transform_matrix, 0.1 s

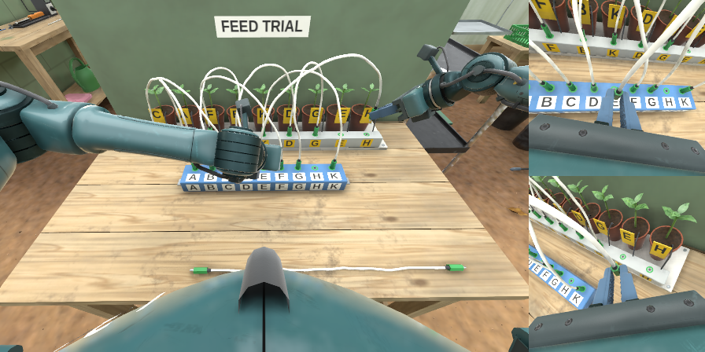R 607 -293 171, 54 47 -70, 66 -75 -1, 12. L 491 10 126, 70 -14 -70, -19 -98 0, 12. Base. Head 0 48. Camera 109 0 482, 67 0 -74, 0 -100 0
right matrix: 0.531 0.656 0.537 0.607 0.455 -0.755 0.472 -0.293 0.715 -0.006 -0.699 0.171; gripper: 0.012
left matrix: 0.686 -0.185 0.704 0.491 -0.126 -0.983 -0.135 0.010 0.717 0.004 -0.698 0.126; gripper: 0.012
base: 0.000 0.000 0.000
head: -0.001 0.836

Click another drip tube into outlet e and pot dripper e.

right matrix: 0.533 0.645 0.548 0.641 0.448 -0.765 0.463 -0.279 0.717 -0.001 -0.697 0.141; gripper: 0.001
left matrix: 0.690 -0.172 0.703 0.508 -0.117 -0.985 -0.127 0.008 0.715 0.005 -0.699 0.110; gripper: 0.001
head: 0.000 0.834
